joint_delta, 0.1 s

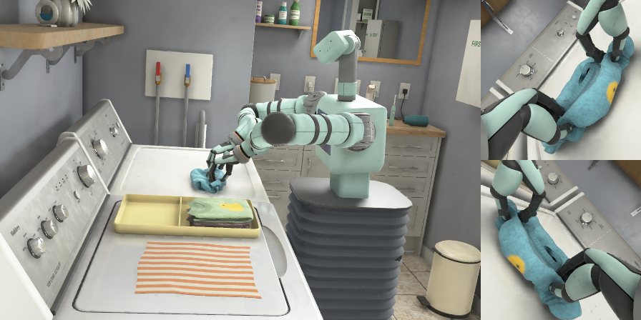R joints 66 50 -67 128 58 -97 108, 453 -73 11, 16 4 -99, 96 24 17, 3, tips 15 33 103, 18 50 105, 3 48 105. L joints 90 53 -93 128 55 -83 122, 453 67 11, 17 -4 -98, -96 24 -18, 6, tips 14 -32 103, 18 -51 105, 3 -51 104. Torso joints 269. Base. Camera 573 1702 529, -11 -96 -26, -99 9 8

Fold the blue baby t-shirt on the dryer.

R498500500503493500502497t500513495i499489496m500495498 L500500500499501501499494t501489496i499509497m500503499 B500500500
